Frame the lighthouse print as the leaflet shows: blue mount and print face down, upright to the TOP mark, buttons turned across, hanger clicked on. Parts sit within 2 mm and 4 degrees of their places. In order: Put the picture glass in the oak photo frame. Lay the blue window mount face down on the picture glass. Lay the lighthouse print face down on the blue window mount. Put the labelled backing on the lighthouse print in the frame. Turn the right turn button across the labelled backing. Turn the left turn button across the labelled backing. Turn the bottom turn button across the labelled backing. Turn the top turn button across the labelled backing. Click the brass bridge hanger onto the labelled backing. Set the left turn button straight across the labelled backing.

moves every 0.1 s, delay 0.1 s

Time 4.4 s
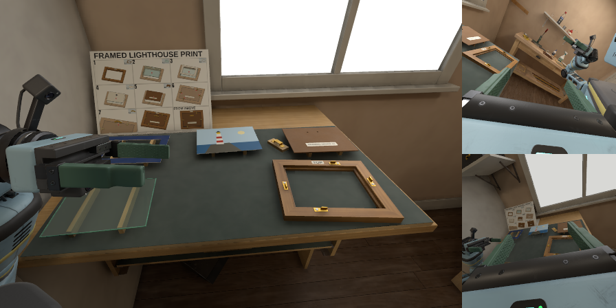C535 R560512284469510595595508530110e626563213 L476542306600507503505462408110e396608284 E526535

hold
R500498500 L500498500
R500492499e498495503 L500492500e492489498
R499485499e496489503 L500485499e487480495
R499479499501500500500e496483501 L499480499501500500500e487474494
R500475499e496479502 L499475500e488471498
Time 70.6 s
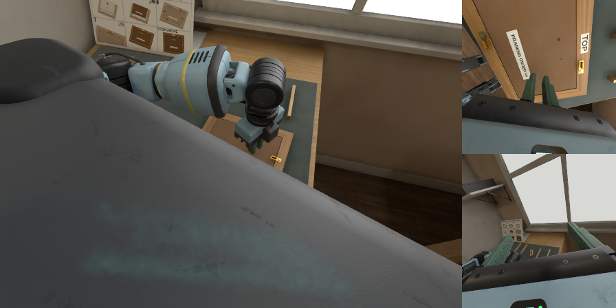C560 R579510302479510597598507520110e626565217 L510626331500600500584500555014e431575339 E532559

L454500514500542500500
L455501513500542500500
L458501512500539500500
L463500511500534500500
L473500509500525500500
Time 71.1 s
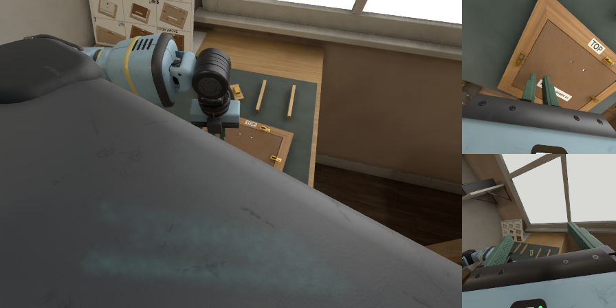C560 R579510302479510597598507520110e626565217 L484626339500600500597500477014e407566335 E532559

L484500505499516500500
L493500502
L498500501500502501500
hold
hold
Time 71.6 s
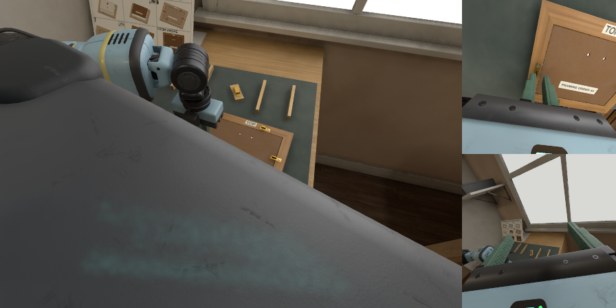C560 R579510302480510597598507520110e626565217 L480626340500600500593500463014e403564333 E532559

L500502500
L499505500
L497509499500500499500
L496510499
L496509499
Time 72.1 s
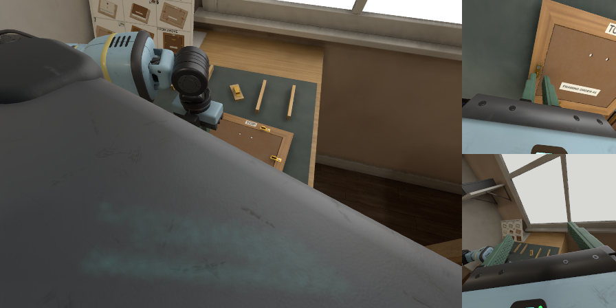C560 R579510302480510597598507520110e626565217 L479628340500600500593500463014e402565333 E532559

L497506500501500500486
hold
hold
hold
L500500500500499500500
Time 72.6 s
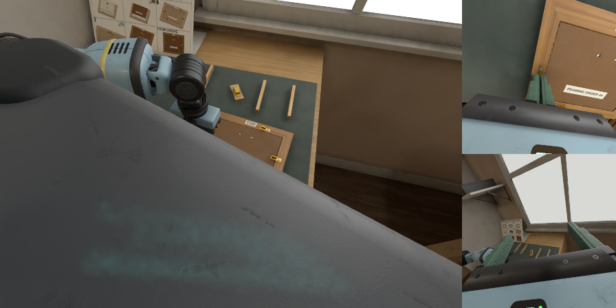C560 R579510302480510597598507520110e626565217 L478630340500600500593500463002e402565332 E532559

L501500499500493500500
L502500499500485500500
L504500499500473500500
L505500500500462500500
L505500501500456500500
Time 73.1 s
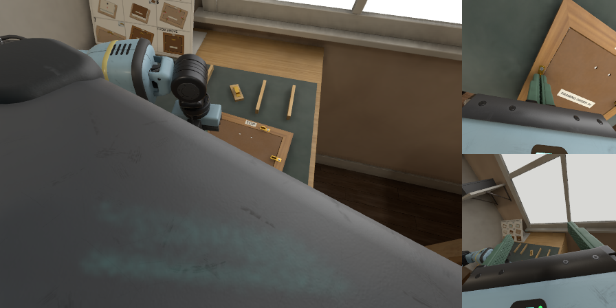C560 R579510302480510597598507520110e626565217 L479630339500600500600500500002e403567332 E532559

L505500502500454500500
L505500503500453500500
L505500503500453500500
L505500503500454500500
L503500504500457500500
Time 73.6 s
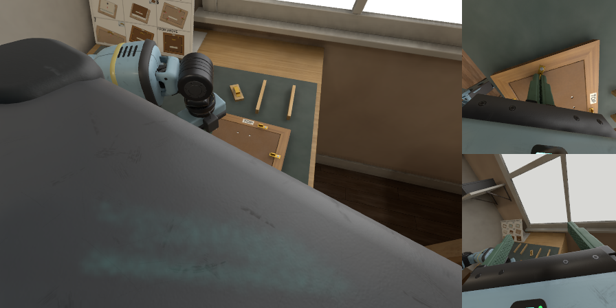C560 R579510302480510597598507520110e626565217 L482630341500600500559500581002e406571332 E532559

L502500504500467500500
L501500502500479500500
L500500501500490500500
L500500500500497500512
hold
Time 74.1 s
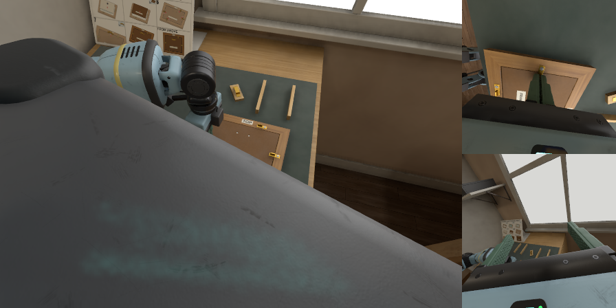C560 R579510302480510597598507520110e626565217 L483630342500600500536500593013e406572332 E532559

hold
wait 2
L500497500
L500494499
L501491496
L503489489
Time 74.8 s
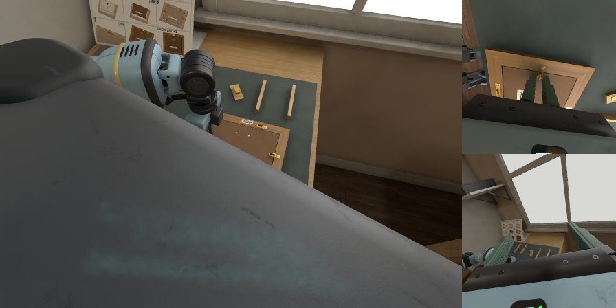C560 R579510302480510597598507520110e626565217 L483629342500600500536500593014e406571332 E532559

L506491475
L509495462
L510499456499501500500
L510500457
L507501467
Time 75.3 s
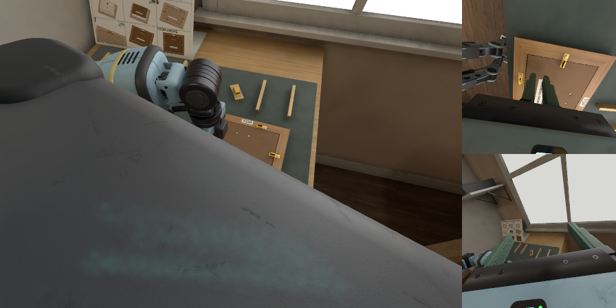C560 R579510302480510597598507520110e626565217 L487626325500600500536500593014e411576332 E532559

L504501479
L502500491
L501500497
hold
hold
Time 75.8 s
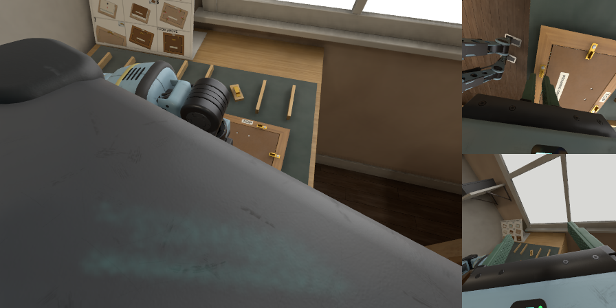C560 R579510302480510597598507520110e626565217 L488626317500600500536500593014e413578332 E532559

L500502501
L500504502500499500500
L500508503500497500500
L499510503500496500500
L499508502500497500500
L500505502500498500486
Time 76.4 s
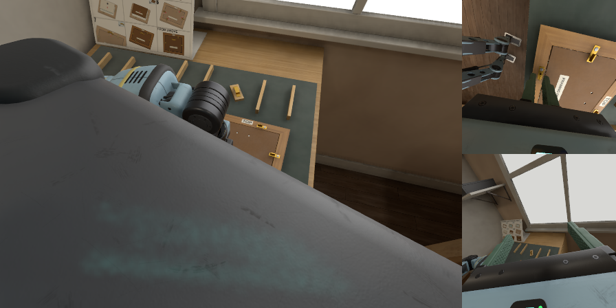C560 R579510302480510597598507520110e626565217 L488630318500600500532500595014e412579331 E532559

hold
L500501500500499500500
L500500500
L500500500500499500500
L501500501500494500500
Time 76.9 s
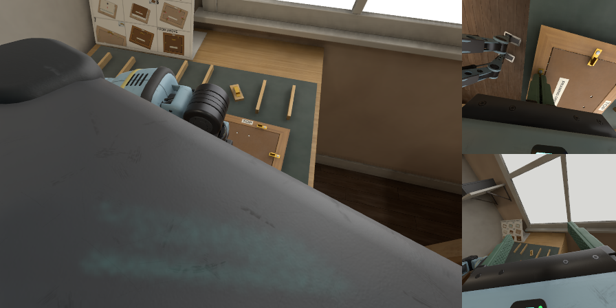C560 R579510302480510597598507520110e626565217 L488630318500600500530500595002e412579331 E532559

L501500502500486500500
L501500504500473500500e500501500
L500500505500462500500
L499500506500456500500
L498500506500453501500
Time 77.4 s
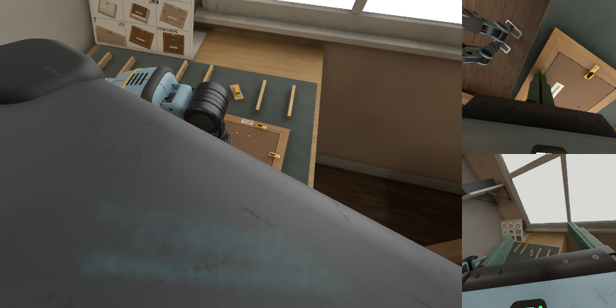C560 R578510302480510597598507520110e626565217 L488630320500600500478501597002e412581330 E532559

L497500506500452501500
L496500505500453501500
L496500504500455501500
L496500503500458501500
L496500502500468500500
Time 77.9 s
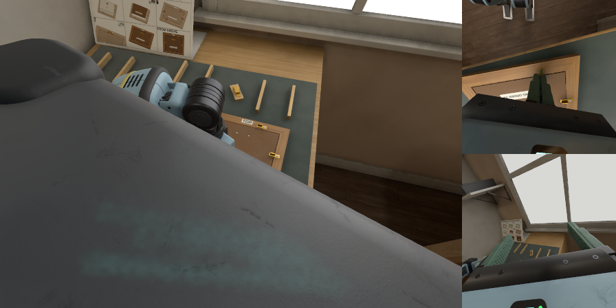C560 R578509302480510597598507520110e626565217 L486630322500600500412500548002e410584327 E532559

L497500501500479500500
L498500501500489500500
L499500500500496500512
hold
L500500500
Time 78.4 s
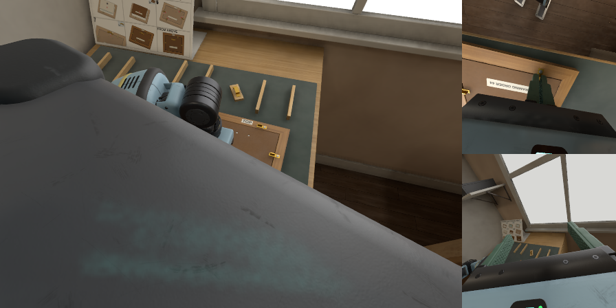C560 R578510302480510597598507520110e626565217 L486630323500600500404500529014e409585326 E532559

hold
hold
L501497500
L501494500500501500500
L502491502500503500500
L505489505500507500500
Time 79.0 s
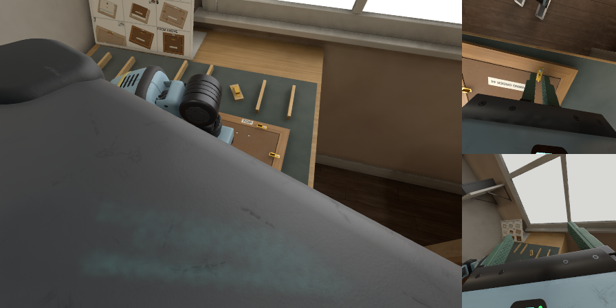C560 R578510302480510597598507520110e626565217 L486628323500600500405500531014e410585327 E532559

L513491512500517500500
L521495519500527500500
L527499524500535500500e526494514
L530500527500540500500
L531500528500542500500
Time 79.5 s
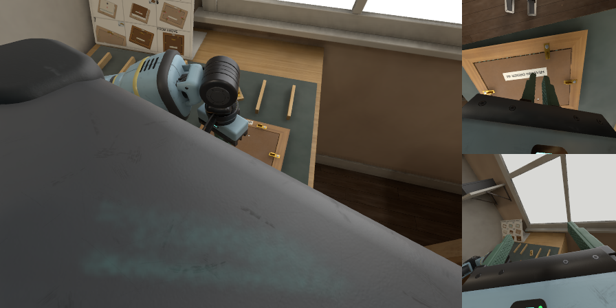C560 R579510302480510597598507520110e626565217 L498625334500600500434500575014e421582333 E532559

L531501527500542500500
L531500528501542500500
L531500528501542499500
L529500526500539499500
L525500523500535500500
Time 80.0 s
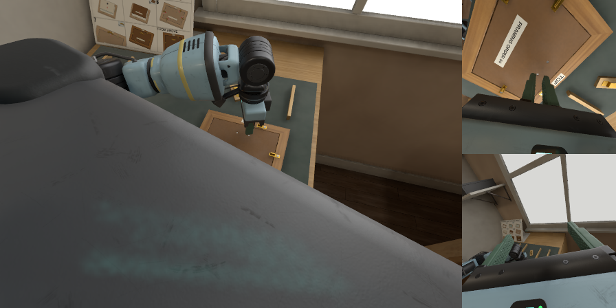C560 R579510302480510597598507520110e626565217 L514626348500600499504501600014e438578338 E532559

L518500517501525500500
L511500510501515499500
L505500504500507499500
L501500501
hold
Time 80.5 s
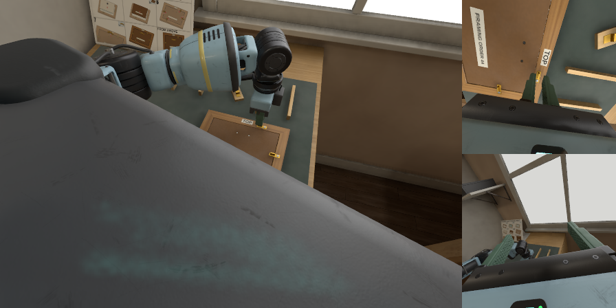C560 R579510302480510597598507520110e626565217 L520626353500600499531500595014e445576339 E532559

hold
L500502500
L501505500
L501509499
L501510499
L501509499
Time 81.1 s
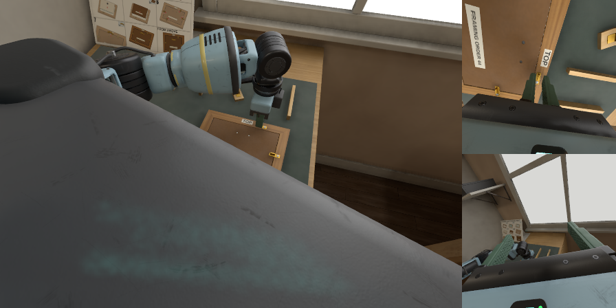C560 R579510302480510597598507520110e626565217 L520629353500600499530500595014e445577339 E532559

R500500500 L501506499501501500486
hold
hold
hold
L500500500500498500500
